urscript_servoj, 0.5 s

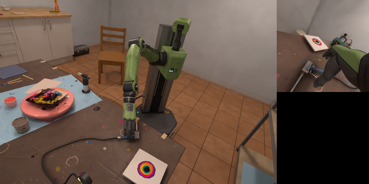R joints -48 142 79 5 147, 661 -426 814, 18 -1 -98, 98 -11 18, 89, tips 15 -6 124, 21 99 126, 4 99 126, -12 99 122. Torso joints 444. Camera 1203 -559 1431, -80 21 -56, 16 98 14
servoj([-0.8391, 2.4866, 1.3718, 0.0844, 2.5730])
rq_move(18)
set_thumb([0.015, -0.006, 0.124])
set_index([0.021, 0.099, 0.126])
set_middle([0.004, 0.099, 0.126])
set_ring([-0.012, 0.099, 0.122])
set_torso([0.444])

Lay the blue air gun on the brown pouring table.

servoj([-0.5875, 2.3483, 1.7538, -0.3674, 2.3039])
rq_move(20)
set_thumb([0.015, -0.005, 0.124])
set_index([0.021, 0.098, 0.126])
set_middle([0.004, 0.098, 0.126])
